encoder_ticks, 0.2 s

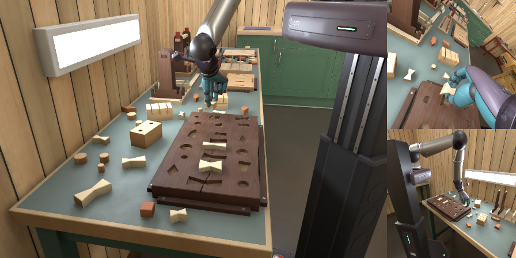R joints 94 80 35 106 63 -68 -19, 158 -402 87, 0 -1 -100, -74 -67 0, 18, tips 15 31 124, 23 65 125, 6 63 125, -10 43 56, -22 42 51. Torso joints 958. Base. Camera 583 432 429, -36 -83 -43, -92 40 -1
3116,2960,2442,3249,2770,1276,1833,18,15,31,124,23,65,125,6,63,125,-10,43,56,-22,42,51,958,0,0,2048

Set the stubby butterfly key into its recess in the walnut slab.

3115,2965,2417,3303,2706,1281,1865,3,16,41,121,23,59,123,6,58,123,-10,43,55,-21,41,51,959,0,0,2048
